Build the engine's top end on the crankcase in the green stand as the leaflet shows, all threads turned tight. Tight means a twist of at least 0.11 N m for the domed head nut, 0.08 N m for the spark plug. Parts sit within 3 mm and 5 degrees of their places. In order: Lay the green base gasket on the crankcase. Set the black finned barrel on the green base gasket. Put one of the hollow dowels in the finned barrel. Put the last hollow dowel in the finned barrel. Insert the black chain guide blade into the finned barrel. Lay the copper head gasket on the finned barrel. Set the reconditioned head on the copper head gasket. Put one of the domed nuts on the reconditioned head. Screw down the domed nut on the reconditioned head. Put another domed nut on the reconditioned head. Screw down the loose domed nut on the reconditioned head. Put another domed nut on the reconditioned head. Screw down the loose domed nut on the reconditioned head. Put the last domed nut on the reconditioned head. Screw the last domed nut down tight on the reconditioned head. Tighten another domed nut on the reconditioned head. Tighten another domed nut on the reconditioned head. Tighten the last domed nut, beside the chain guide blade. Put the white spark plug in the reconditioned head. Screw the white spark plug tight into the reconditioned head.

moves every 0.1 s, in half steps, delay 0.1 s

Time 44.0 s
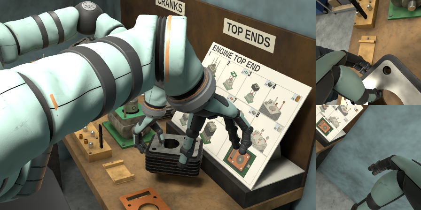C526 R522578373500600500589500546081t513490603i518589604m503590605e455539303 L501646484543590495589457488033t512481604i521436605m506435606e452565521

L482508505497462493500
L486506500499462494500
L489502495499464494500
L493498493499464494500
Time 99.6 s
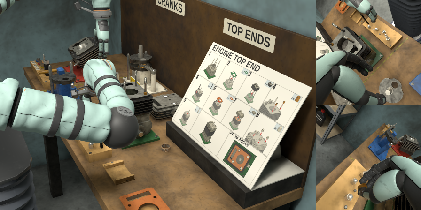C526 R449642529500600500454500589005t513532604i520549605m505548605e481603439 L450610590478590538461456581048t513491605i520430605m505430605e380556593

R555408511
R554408513
R556410512
R565424513
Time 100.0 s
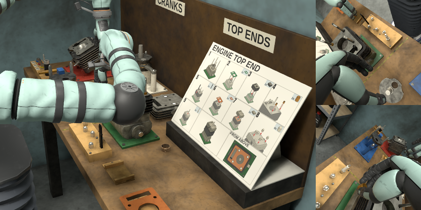C526 R461622532500600500454500589005t513532604i520549605m505548605e484589442 L450610590478590538461456581048t513491605i520430605m505430605e380556593

R569446515
R552480511
R532508506
R514512500
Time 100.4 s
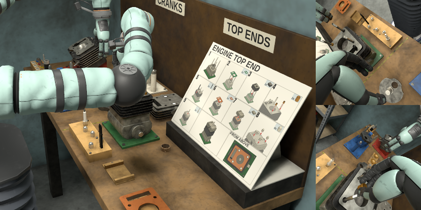C526 R475611536499600500454500589005t513532604i520549605m505548605e483582445 L450610590478590538461456581048t513491605i520430605m505430605e380556593

hold
hold
hold
R498502499500502504500
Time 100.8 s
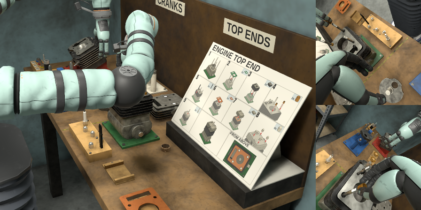C526 R477612536500600500454500589005t513532604i520549605m505548605e483583446 L450610590478590538461456581048t513491605i520430605m505430605e380556593

R500506500499500509500
R499508497498500506500
R499510497
R499514497
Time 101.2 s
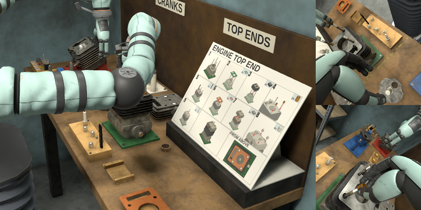C526 R477614537496600499455499589005t513532604i520549605m505548605e483585446 L450610590478590538461456581048t513491605i520430605m505430605e380556593

R498518496
R498528496498500499500
R499538497496500500500
R499540497496500500500
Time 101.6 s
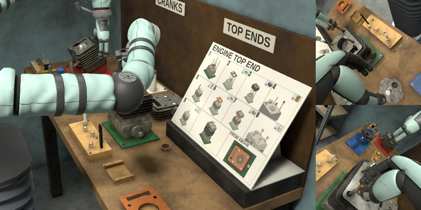C526 R477619536496600498455500589005t513532604i520549605m505548605e482587446 L450610590479590538461456581048t513491605i520430605m505430605e380556593

R498536496496500500500i499494498
R498526496
R499514497
R499506497503500499500
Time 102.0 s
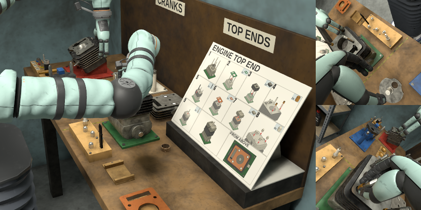C526 R477628536496600495455503589004t513532604i520549605m505548605e481592447 L450610590478590538461456581048t513491605i520430605m505430605e380556593

R498504496504500500500
hold
hold
Rt501505498i499496498m500499499
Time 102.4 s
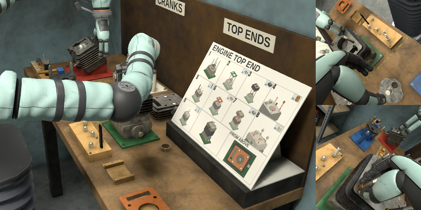C526 R477629536496600497455501589004t513532604i520548605m505548604e481593446 L450610590479590538461456581048t513491605i520430605m505430605e380556593

Rt500502500i500499500m500499500
Rt500499500i500501500m500501500
Rt500499500i500501500m500502500
Rt500498500i500502500m500503500
Rt500498500i500503500m500503500
Rt500497500i500504500m500503500
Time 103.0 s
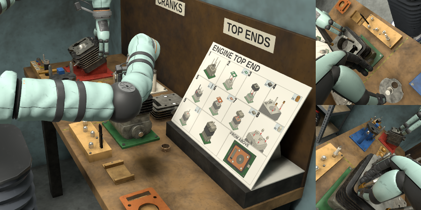C526 R477629536496600497455501589008t512529604i520550605m505550604e481593446 L450610590478590538461456581048t513491605i520430605m505430605e380556593

Rt500497500
Rt501497500m500502501
hold
Rt500498500
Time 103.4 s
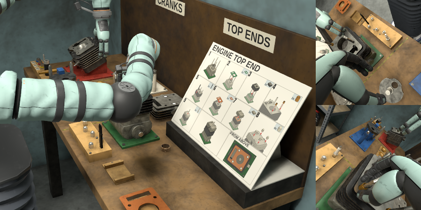C526 R477629536496600497455501589015t513526604i520554605m505553605e481593446 L450610590478590538461456581048t513491605i520430605m505430605e380556593

Rm501501500
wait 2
R498498496503500495500
R498498496508506491500
R498496496504538493500
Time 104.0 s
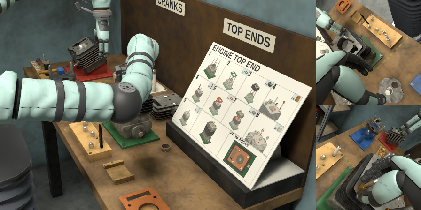C526 R477629536498600499455501589017t512524604i520554605m506554605e481593446 L450610590478590538461456581048t513491605i520430605m505430605e380556593

R500496496501574498500
R498498496500588500500e511484479
R497496498500590500500
R498496499500590500500
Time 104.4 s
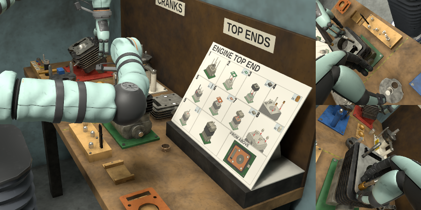C526 R477629536500600499508501600017t512524604i520554605m506554605e484591440 L450610590478590538461456581048t513491605i520430605m505430605e380556593

R498496499503590499500
R498498499503592499500
R499496497500586500500
R498496496500552500500
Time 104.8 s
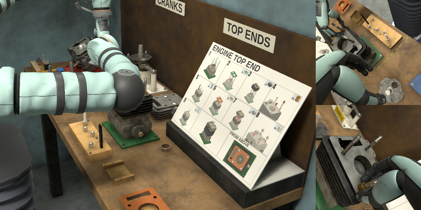C526 R477629536500600500569500572017t512524604i520554605m506555605e483586446 L450610590478590538461456581048t513491605i520430605m505430605e380556593

R494496494500518500500
hold
R497498493
R496498495
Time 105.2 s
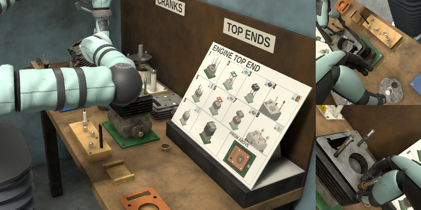C526 R476629536500600500580500561017t512524604i520554605m506554605e482584450 L450610590478590538461456581048t513491605i520430605m505430605e380556593

R495496497
R495496497
hold
R501498498
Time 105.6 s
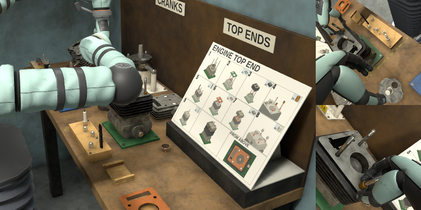C526 R476629536500600500579500561018t512524604i520554605m506555605e482583450 L450610590478590538461456581048t513491605i520430605m505430605e380556593

R504496500
R504496500
hold
hold
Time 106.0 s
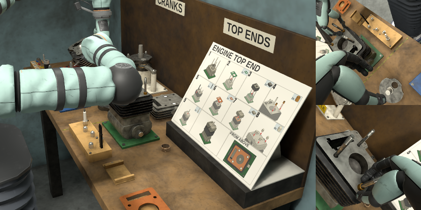C526 R477629536500600500579500561018t512524604i520554605m506555605e481584450 L450610590478590538461456581048t513491605i520430605m505430605e380556593

hold
R498478496
R498456496
R499440497
R499430497
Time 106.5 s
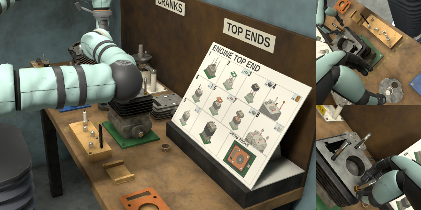C526 R476625536500600500579500561018t512524604i520554605m506554605e482581450 L450610590478590538461456581048t513491605i520430605m505430605e380556593

R499440497
R498458496
R499476497
hold
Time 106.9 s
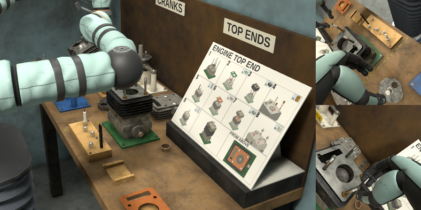C526 R476613536500600500579500561018t512524604i520554605m506554605e482573450 L450610590478590538461456581048t513491605i520430605m505430605e380556593

hold
hold
Rt500499501i500502501
Rt500492502i499510502m499494497
Rt500480502i497522502m499483480
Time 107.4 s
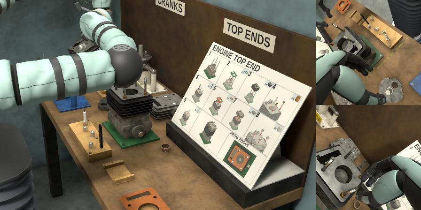C526 R477612536500600500579500561019t512523605i520556606m506554605e482573450 L450610590478590538461456581048t513491605i520430605m505430605e380556593

Rt500471499i494529498m499482465
Rt500473497i494524496m501490467
Rm501500479
Ri498505498m500501491
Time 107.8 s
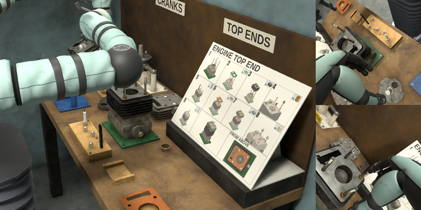C526 R477612536500600500579500561055t512494605i514586605m505536569e482573450 L450610590478590538461456581048t513491605i520430605m505430605e380556593

Rm500500496
hold
Rm500500499
R498492496t501502501i500498501
R496486495
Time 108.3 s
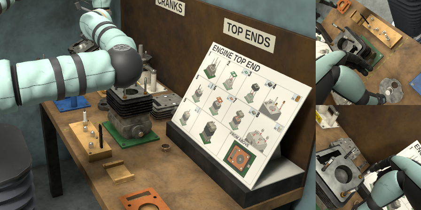C526 R477612536500600500579500561061t512489603i513589604m505537563e482573450 L450610590478590538461456581048t513491605i520430605m505430605e380556593

R495484492t500504501i499495501
R494490491500502500500t500502501i500495502
R494494491t500506502i500492502m500500498
R494496491t500503500i500496500m500500499
